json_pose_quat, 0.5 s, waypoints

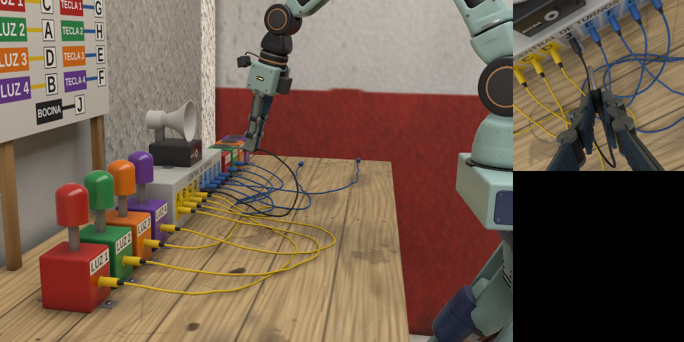R 539 -203 969, 24 -6 -97, -28 -96 -1, 12. Base. Camera 348 1149 1205, 13 -97 -22, -99 -14 1
{"arm": {"position": [0.539, -0.203, 0.969], "rotation": [0.013, 0.982, -0.141, 0.123], "gripper": 0.012}, "base": [0.000, 0.000, 0.000]}

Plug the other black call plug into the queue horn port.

{"arm": {"position": [0.601, -0.205, 0.954], "rotation": [-0.001, 0.991, -0.031, 0.129], "gripper": 0.000}}
